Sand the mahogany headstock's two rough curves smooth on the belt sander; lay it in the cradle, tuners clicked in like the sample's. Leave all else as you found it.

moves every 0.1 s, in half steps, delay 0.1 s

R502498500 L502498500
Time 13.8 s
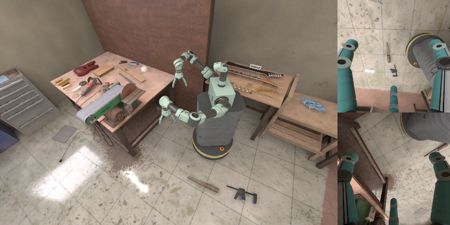C548 R508740564500600500501500400142t500418647i571541647m429541647e541694625 L475759457500600500498500600142t500582647i571459647m429459647e531711415

B498504497
B493514490
B486527481
B479540472
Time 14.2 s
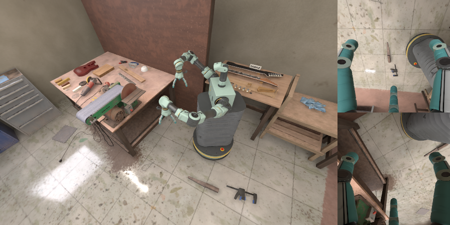C548 R510741564501600499500499400142t500418647i571541647m429541647e543694623 L475760458500600499500501600142t500582647i571459647m429459647e531711414

B475550466
B472556462
B472557462
B474552464
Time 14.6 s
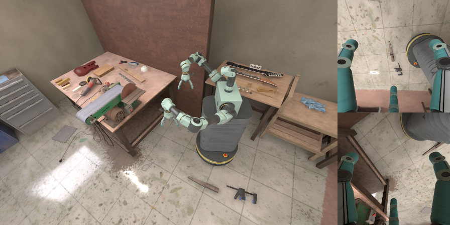C548 R526740551500600500490500400142t500418647i571541647m429541647e562694610 L481759449500600500510500600142t500582647i571459647m429459647e532711402

B479544469
B484533477
B490519486
B496506493
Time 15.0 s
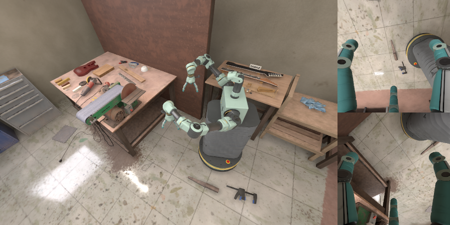C548 R537740541500600500482500402142t500418647i571541647m429541647e579695596 L484760443500600500518500598142t500582647i571459647m429459647e530712392

B497499492
B495496484
B490495473
B486494463
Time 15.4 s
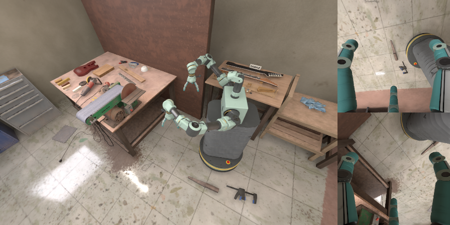C548 R540741545501600500478500402142t500418647i571541647m429541647e585695596 L484760449501600500521500598142t500582647i571459647m429459647e529711394

B482493453
B480491444
B477490437
B475489430
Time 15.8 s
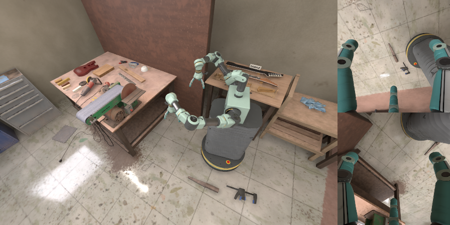C548 R559740557500600500465500406142t500418647i571541647m429541647e607694602 L490759470500600500534500594142t500582647i571459647m429459647e527711408

B472489425
B471488420
B469488417
B469487414
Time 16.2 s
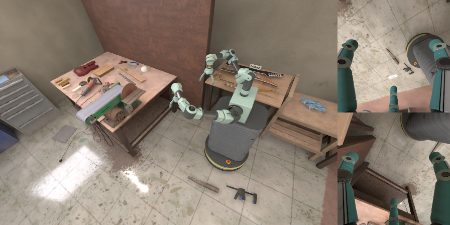C548 R590740573500600500446500416142t500418647i571541647m429541647e645694606 L504760503500600500554500584142t500582647i571459647m429459647e527711433

B468487413
B468487413
B468488415
B470488417
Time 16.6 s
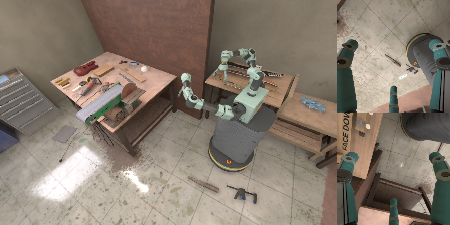C548 R629740583500600500427500432142t500418647i571541647m429541647e690694601 L528760535500600500573500569142t500582647i571459647m429459647e533711462

B472488421
B473489426
B475490433
B478491440
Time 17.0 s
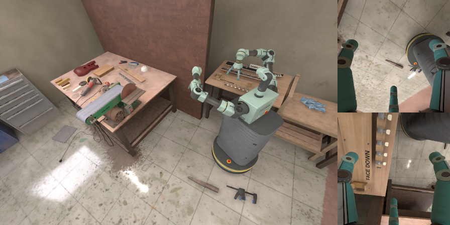C548 R664740582500600500414500449142t500418647i571541647m429541647e729694586 L556759558500600500586500551142t500582647i571459647m429459647e545711486

B481491448
B484493456
L499498498 B488494465
B492496475
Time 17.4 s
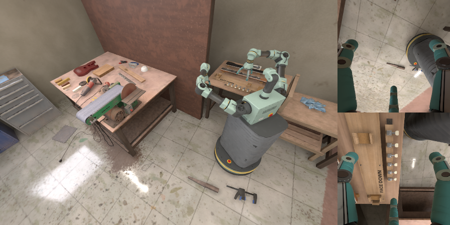C548 R687740578500600500408500462142t500418647i571541647m429541647e753695572 L576759569500600500592500538142t500582647i571459647m429459647e556711501

B495498486
B498500494
B501501493
B503503484
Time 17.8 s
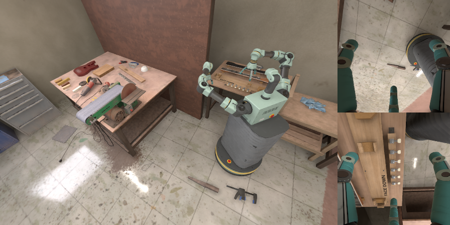C548 R692740576500600500406500465142t500418647i571541647m429541647e760695566 L581759572500600500594500535142t500582647i571459647m429459647e560711506

B505505472
B507506462
B509507453
B511509444
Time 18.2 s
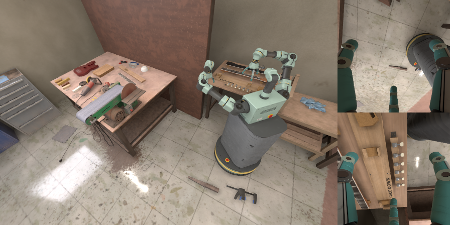C548 R699740577500600500404500473142t500418647i571541647m429541647e765694562 L588759582500600500596500527142t500582647i571459647m429459647e561711515

B512511436
B514512430
B515512424
B516513420
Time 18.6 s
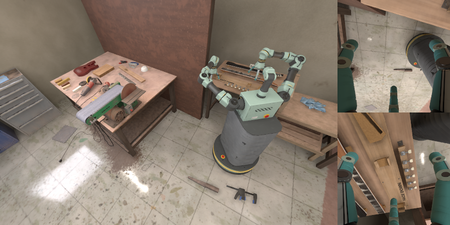C548 R714740576500600500400500492142t500418647i571541647m429541647e775694550 L605759601500600500600500509142t500582647i571459647m429459647e566711539

B516513416
B516513414
B516513414
B516514415
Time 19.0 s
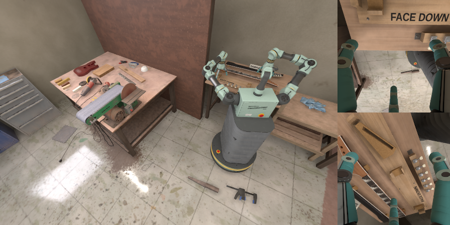C548 R732740570500600500401500515142t500418647i571541647m429541647e786694531 L633760620500600500599500485142t500582647i571459647m429459647e580711569

B516513417
B516513420
B515512425
B513511430
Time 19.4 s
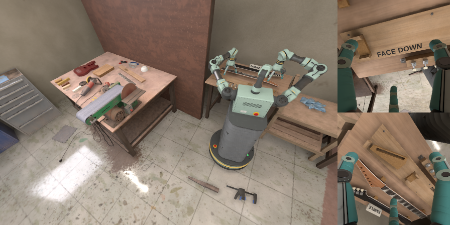C548 R749740561500600500407500538142t500418647i571541647m429541647e792694509 L664759632500600500593500462142t500582647i571459647m429459647e600711595

B512510437
B510509445
B509508454
B507506464
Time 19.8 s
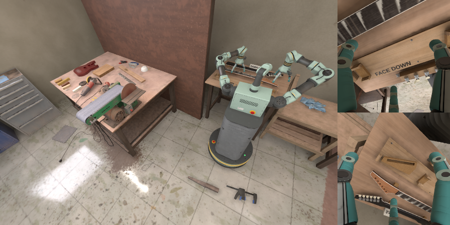C548 R759740551500600500415500553142t500418647i571541647m429541647e793694492 L688759637500600500585500447142t500582647i571459647m429459647e620711612

B505504474
B503502484
hold
hold
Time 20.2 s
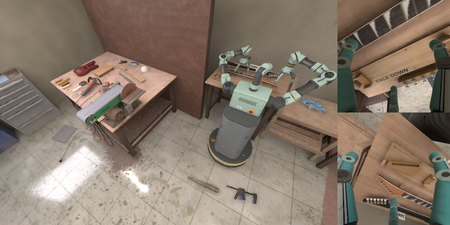C548 R763740547500600500419500559142t500418647i571541647m429541647e792694485 L697759637500600500581500441142t500582647i571459647m429459647e630711618

hold
hold
hold
hold
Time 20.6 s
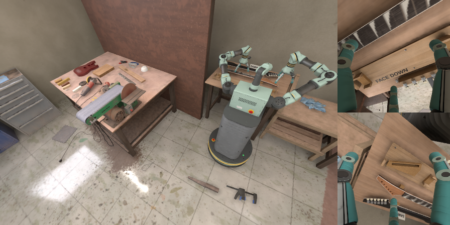C548 R763740547500600500419500559142t500418647i571541647m429541647e792694485 L697759637500600500581500441142t500582647i571459647m429459647e630711618

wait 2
Lt500493500i494503500m506503500
Li483510504m517510504
Lt500492500i470517506m530517506
Lt500491500i470517503m530517503
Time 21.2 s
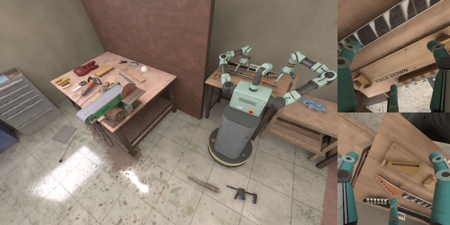C548 R763740547500600500419500559142t500418647i571541647m429541647e792694485 L697759637500600500581500441134t500576647i564463648m436463648e630711618

Li471517500m529517500
Li474515497m526515497
Li477513496m523513496
Li482511496m518511496
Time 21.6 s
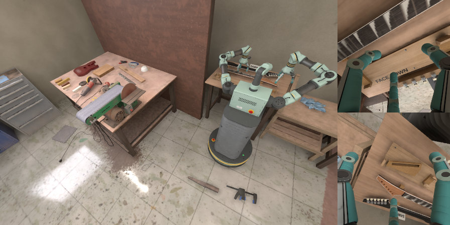C548 R763740547500600500419500559142t500418647i571541647m429541647e792694485 L697759637500600500581500441073t500567647i528483651m472483651e630711618

hold
hold
hold
hold
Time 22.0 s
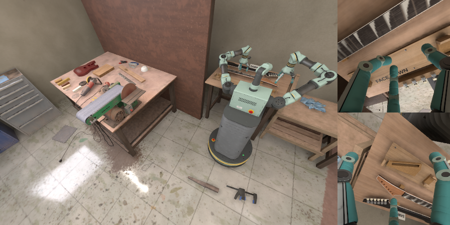C548 R763740547500600500419500559142t500418647i571541647m429541647e792694485 L697759637500600500581500441046t500567647i511494647m489494647e630711618

hold
hold
L497496495
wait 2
L499496498
hold
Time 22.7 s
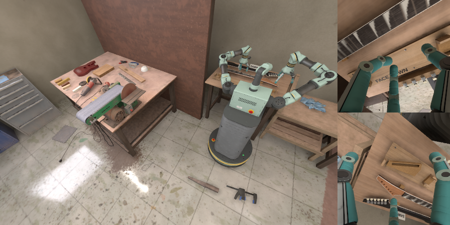C548 R763740547500600500419500559142t500418647i571541647m429541647e792694485 L697759637500600500581500441045t500567647i511494647m489494647e630711618

hold
R514482491508504502500 L500498500500492500500
R532464485516508502500 L502498500500482500500
R558438472528512502500 L506500501500470500500
R576422464534516504500 L508502502500460500500
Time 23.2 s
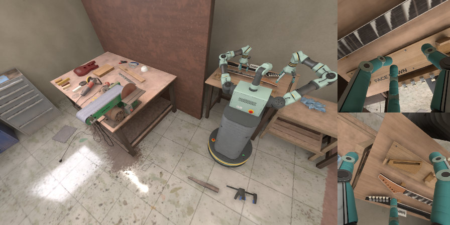C548 R766737547499600504421497561142t500418647i571541647m429541647e793695482 L697759637500600500584500446045t500567647i511494647m489494647e630711618

R588412459540518505500 L510504502500454500500
R592410458542520506500 L509504504500450500500
R592414458544522504500 L511506505502450500500
R594416458544522504500 L509508504500450500500
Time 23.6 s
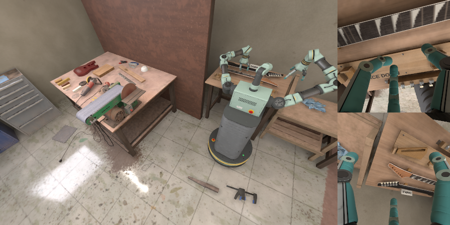C548 R779724541497597526427481566142t500418647i571541647m429541647e795697466 L699760638500600500595500468045t500567647i511494647m489494647e632713618

R594420458544522504500 L509510504500450500500
R592424458544520504500 L509510506500448500500
R590430459544520504500 L509510506500448500500
R585436460542520504500 L509510506500450500500
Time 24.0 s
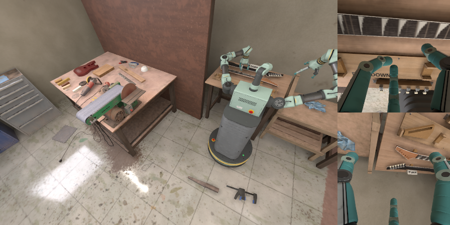C548 R795711536499587549436462567142t500418647i571541647m429541647e796702452 L701762639500600500600500496045t500567647i511494647m489494647e634714619

R573448468534518504500 L509512506500450500500
R555460476526514502500 L509514506502450500500
R532474487516508502500 L509516506502450500500
R514486493 L507516506500450498500
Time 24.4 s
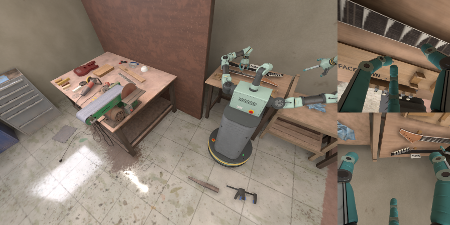C548 R807703531503577564443448564142t500418647i571541647m429541647e797707444 L703764640499600500597501524045t500567647i511494647m489494647e636717619

L507518506500450498500
L507516506500450498500
L507518506500450500500
L509520506500450500500
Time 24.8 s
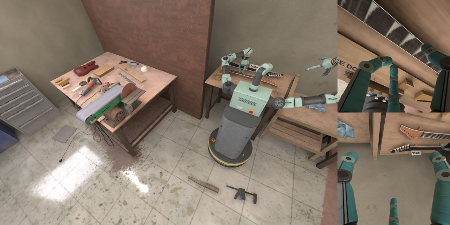C548 R808702531503575566444447563142t500418647i571541647m429541647e797708443 L704767641500600500587500550045t500567647i511494647m489494647e638719620

L509520506500450500500
L509520504500452500500e520530503
L505518503500460500500
L503514503500470500500
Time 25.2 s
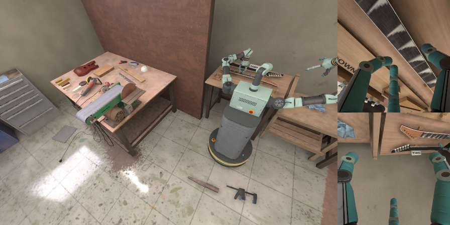C548 R808702531503575566444447563142t500418647i571541647m429541647e797708443 L706771642500600500570500572045t500567647i511494647m489494647e640723620

L500508502500482500500
hold
hold
hold
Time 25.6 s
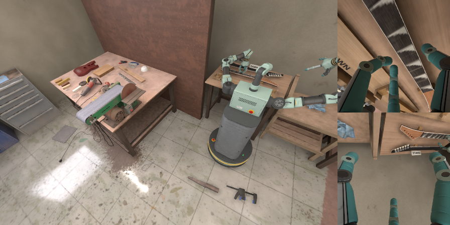C548 R808702531503575566444447563142t500418647i571541647m429541647e797708443 L707772643500600500562500579045t500567647i511494647m489494647e641725620

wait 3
R494494501
L496498501
hold
R494496499
hold
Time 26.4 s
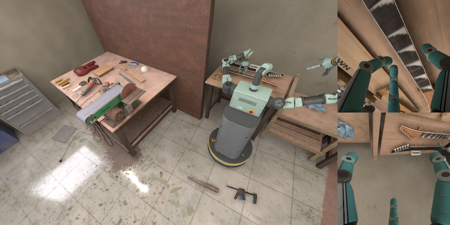C548 R808702531503575566444447563142t500418647i571541647m429541647e797708443 L707772643500600500562500579045t500567647i511494647m489494647e641725620

hold
hold
L497516497
L497534497
L497554497
